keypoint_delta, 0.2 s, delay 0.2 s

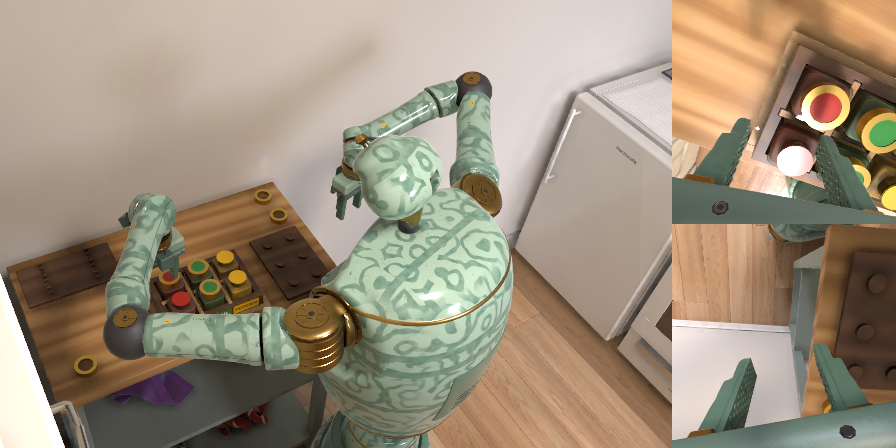R 156 1246 1285, -1 100 -1, -67 -1 -75, 53. L -265 1252 1026, 0 100 1, 75 0 66, 60. Base. Camera 2238, 7 71 70, 100 -10 0

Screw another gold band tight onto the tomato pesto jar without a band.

R500500500 L453510448440500531562501468 B500500500
